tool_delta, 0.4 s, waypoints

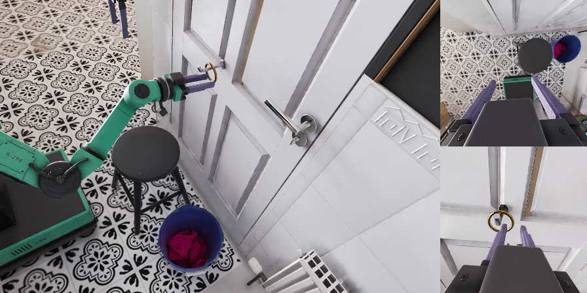R 49 572 676, 82 14 55, 56 0 -83, 29. L -251 534 846, 0 100 0, 56 0 -83, 80. Camera 1457, 12 80 59, 99 -15 0

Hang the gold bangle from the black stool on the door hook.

R500501427500501500525 L500500500500500500500
